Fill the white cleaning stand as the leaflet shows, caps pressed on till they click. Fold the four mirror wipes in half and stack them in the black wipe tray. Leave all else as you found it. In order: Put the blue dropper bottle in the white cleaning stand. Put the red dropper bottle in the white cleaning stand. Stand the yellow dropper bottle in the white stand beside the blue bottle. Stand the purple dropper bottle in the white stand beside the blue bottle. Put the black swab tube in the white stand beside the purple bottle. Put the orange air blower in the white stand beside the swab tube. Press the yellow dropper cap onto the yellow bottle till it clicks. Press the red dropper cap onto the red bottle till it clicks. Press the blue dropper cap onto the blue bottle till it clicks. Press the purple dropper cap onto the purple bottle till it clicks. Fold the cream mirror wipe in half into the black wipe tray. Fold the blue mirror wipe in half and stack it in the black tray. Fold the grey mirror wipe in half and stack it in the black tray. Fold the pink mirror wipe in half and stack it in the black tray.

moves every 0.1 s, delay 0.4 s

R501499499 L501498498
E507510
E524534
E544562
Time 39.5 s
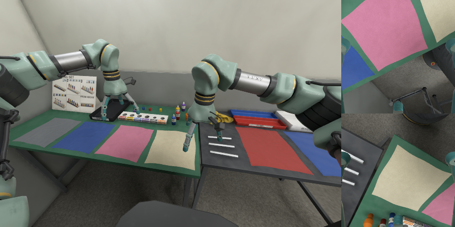C533 R527579330500600500402500519142t500418647i571541647m429541647e590532301 L442571364500600500598500482142t500582647i571459647m429459647e399521309 E511533

E556578
E552573
E534549
hold
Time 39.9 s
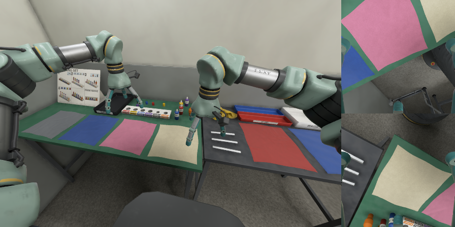C536 R530578330500600500402500522142t500418647i571541647m429541647e592531299 L446570366500600500598500479142t500582647i571459647m429459647e402520312 E515540

hold
hold
L500499499
hold
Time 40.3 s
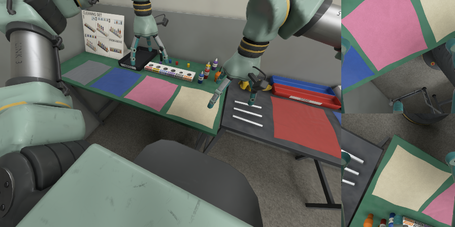C554 R548576326500600500409500542142t500418647i571541647m429541647e602529282 L474568379500600500591500458142t500582647i571459647m429459647e419518336 E525554

hold
B500501501
B502505508
B506512521
R498499500 B510521535
B513529548
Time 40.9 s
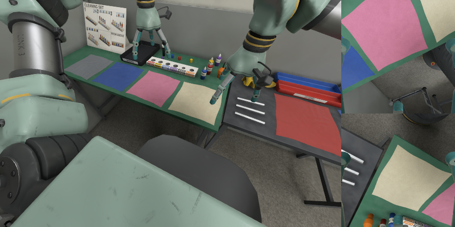C556 R550575325500600500410500544142t500418647i571541647m429541647e603528280 L477567380500600500590500456142t500582647i571459647m429459647e421518338 E526554

B515536559
B516541567
B517544572
B518545574
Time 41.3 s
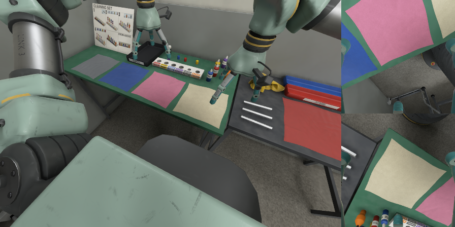C554 R546568335499600500409499540142t500418647i571541647m429541647e596521297 L471560388499600500592501460142t500582647i571459647m429459647e412511344 E526555

B518545574
B517543570
B516538563
B514533554
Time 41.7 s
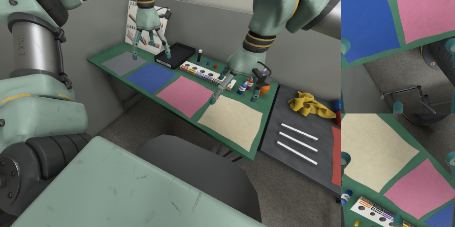C555 R542569333500600500407500538142t500418647i571541647m429541647e594522296 L466561383500600500593500463142t500582647i571459647m429459647e408512336 E526554

B511526543
B507518530
B504509516
hold
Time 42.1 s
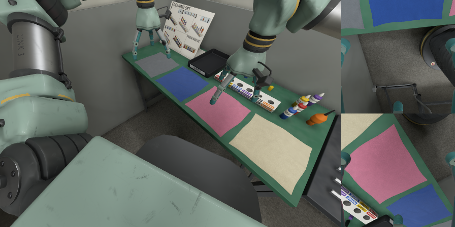C555 R546571330500600499408501539142t500418647i571541647m429541647e600524291 L470563381500600500592499462142t500582647i571459647m429459647e414513335 E526554

hold
hold
hold
hold
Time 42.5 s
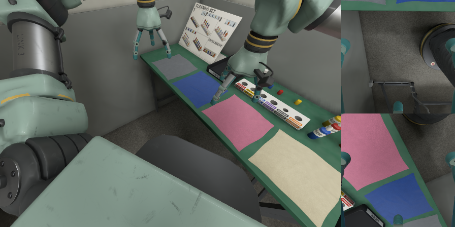C555 R551571325500600500410500544142t500418647i571541647m429541647e605525280 L478564380500600500590500457142t500582647i571459647m429459647e423514337 E526554

hold
L501498498
hold
hold
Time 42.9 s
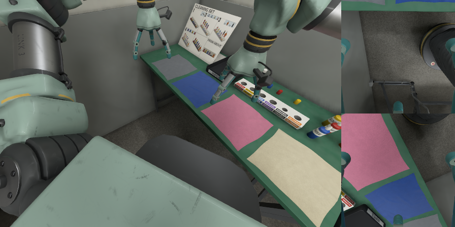C555 R555573324500600500410500544142t500418647i571541647m429541647e608526280 L483565380500600500590500456142t500582647i571459647m429459647e426515337 E526554

hold
hold
hold
B503500504
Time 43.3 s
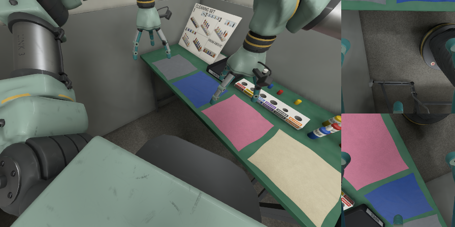C555 R556573324500600500410500544142t500418647i571541647m429541647e609526279 L483565379500600500590500456142t500582647i571459647m429459647e427515337 E526554

B509501514
B519502528
B528503542
B536504554
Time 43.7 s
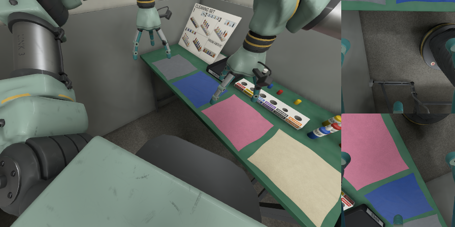C555 R556573324500600500410500544142t500418647i571541647m429541647e609526280 L483565379500600500590500456142t500582647i571459647m429459647e427515337 E526554

B542506563
B547506570
B549507573
B549507574
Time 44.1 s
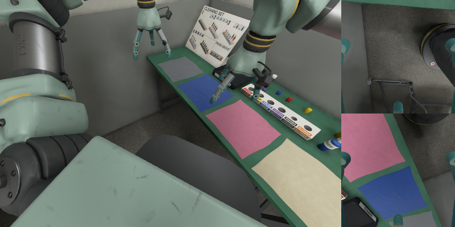C554 R550571333500600500408500540142t500418647i571541647m429541647e604525296 L475563385500600500592500460142t500582647i571459647m429459647e420514342 E526555

B548507572
B544506568
B539505559
B532504549
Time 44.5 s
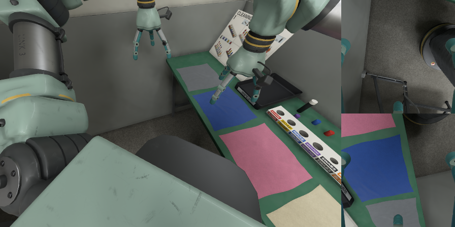C554 R553574332500600500407500538142t500418647i571541647m429541647e608527296 L477566382500600500593500463142t500582647i571459647m429459647e422516335 E526554

B524503537
B515502523
hold
hold
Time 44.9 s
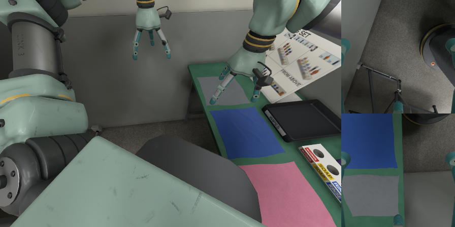C555 R551572330500600499409500541142t500418647i571541647m429541647e605525290 L476564383500600500592500460142t500582647i571459647m429459647e420515338 E526554

B500500500
E493498
E475494
E447489
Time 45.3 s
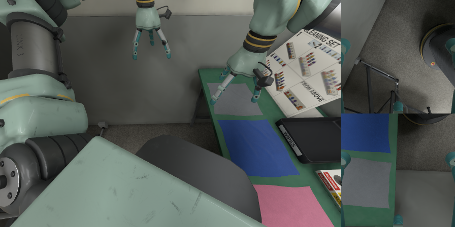C555 R550574326500600499410500544142t500418647i571541647m429541647e603527281 L478567382500600500590500456142t500582647i571459647m429459647e421517339 E526554

E416483
E387478
E363473
E346469
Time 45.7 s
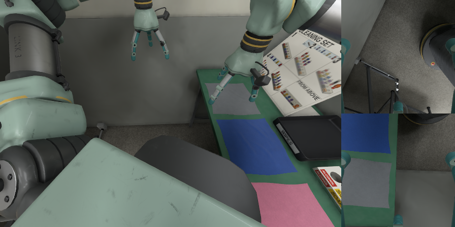C555 R556572322500600500410500543142t500418647i571541647m429541647e610525278 L483564377500600500591500458142t500582647i571459647m429459647e428514333 E523554

E337467
E336467
E343469
E358472
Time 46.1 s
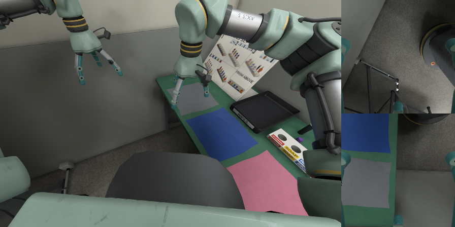C550 R514571337500600500400500508142t500418647i571541647m429541647e580525315 L426563362500600500600500492142t500582647i571459647m429459647e390514302 E495548

E380476
E408482
E440488
hold
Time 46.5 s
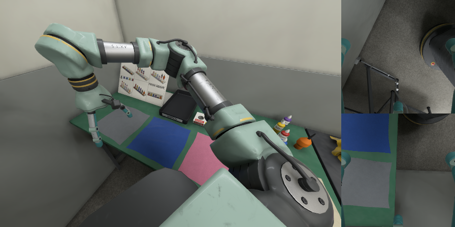C542 R442575320500600500420500440142t500418647i571541647m429541647e506528346 L360567281500600500580500560142t500582647i571459647m429459647e372517211 E455540

hold
hold
hold
hold
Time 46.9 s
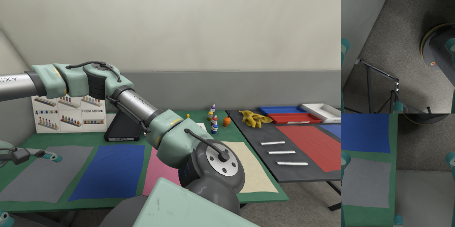C536 R404581278500600500457500410142t500418647i571541647m429541647e448535331 L349574204500600500543500590142t500582647i571459647m429459647e392524149 E433536

hold
R502499501
R505499506500502500500
R509499513500505500500
R515500522500508500500
R520501529500511500500
R524501536500513500500
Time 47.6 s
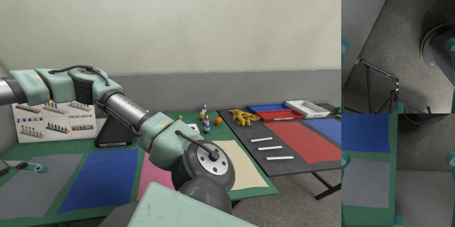C536 R406574269500600500464500407142t500418647i571541647m429541647e446527326 L357566192500600500535500594142t500582647i571459647m429459647e405517140 E431535

R526501540500515500500
R527501542500516500500
R527501542500516500500
R527501542500516500500
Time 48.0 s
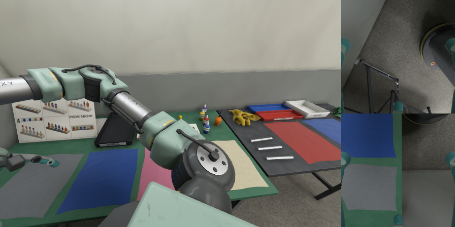C536 R411575277500600500455500411142t500418647i571541647m429541647e452529335 L358566192500600500535500594142t500582647i571459647m429459647e405517140 E431535

R527501542500516500500
R528502542500516499500
R528502542500516499500
R528502542500516499500
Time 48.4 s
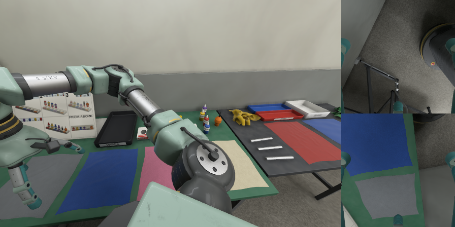C536 R420575292500600500439500421142t500418647i571541647m429541647e464531347 L357566192500600500535500594142t500582647i571459647m429459647e405517140 E431535

R527501542501516500500
R527501541501516500500
R527501541501516500500
R527501541500516500500
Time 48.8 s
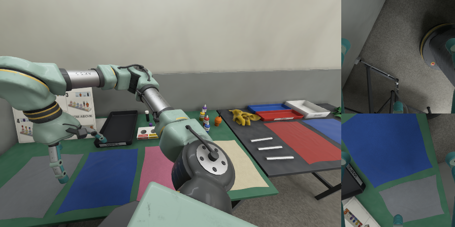C536 R429576307500600499424500435142t500418647i571541647m429541647e479534357 L357566192500600500535500594142t500582647i571459647m429459647e405517140 E431535

R527501542500516500500
R527501542500516500500
R527501542501516500500
R527501541501516500500
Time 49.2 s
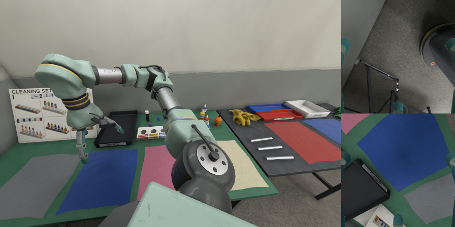C536 R438577322500600500413500451142t500418647i571541647m429541647e494536364 L357566192500600500535500594142t500582647i571459647m429459647e405517140 E431535

R527501541501515500500
R527501540500515499500
R526501540500515500500
R524501537500515500500
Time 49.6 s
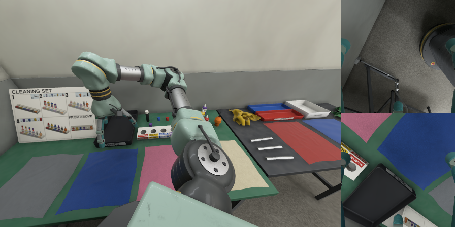C536 R447578337500600500405500469142t500418647i571541647m429541647e510539367 L357566192500600500535500594142t500582647i571459647m429459647e404517140 E431535

R521501532501513500500
R516500523501510499500
R511500516501507500500
R507499508
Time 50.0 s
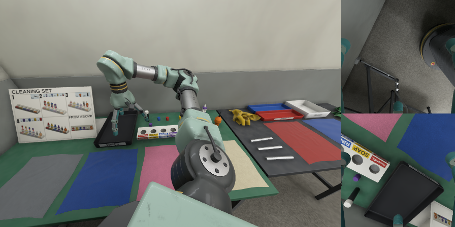C536 R456579351500600500401500488142t500418647i571541647m429541647e523542368 L357566192500600500535500594142t500582647i571459647m429459647e404517140 E431535

hold
hold
hold
R500498499
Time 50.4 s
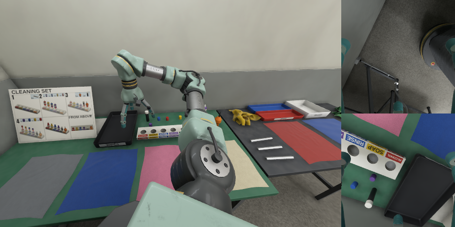C536 R461579360500600500400500499142t500418647i571541647m429541647e528543367 L357566192500600500535500594142t500582647i571459647m429459647e404517140 E431535

hold
R504498499
R510499500500501500500
R520500501500503500500
R529500502500505500500
R537500502500506500500
